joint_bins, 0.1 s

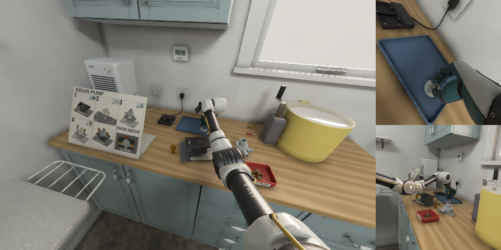R joints 65 30 49 16 -74 -1, 654 -539 33, 0 0 -100, 94 -33 0, 6, tips 15 36 124, 24 58 125, 6 57 125, -10 40 58, -21 40 53. Torso joints 267. Base. Head -32 28. Camera 121 -53 504, 69 -46 -55, -53 -85 5

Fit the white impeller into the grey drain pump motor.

132 128 132 126 120 129 0 128 128 128 128 128 128 128 128 128 128 129 127 128 128 128 128 128 128 128 128 128
